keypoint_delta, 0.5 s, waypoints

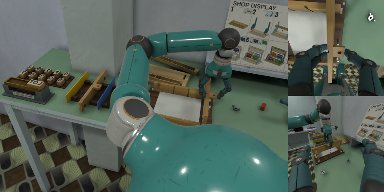R 504 444 596, -71 7 70, 70 1 72, 126, tips 0 -75 146, 12 74 147, -12 74 147. L 293 562 718, -1 100 -1, 97 1 -25, 38, tips 0 28 145, 12 -27 146, -12 -27 147. Base. Camera 691, 3 63 78, 100 -5 0

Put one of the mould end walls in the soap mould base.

R500500500 L498517498484500507513499499t500483494i500514496m500514496 B500500500
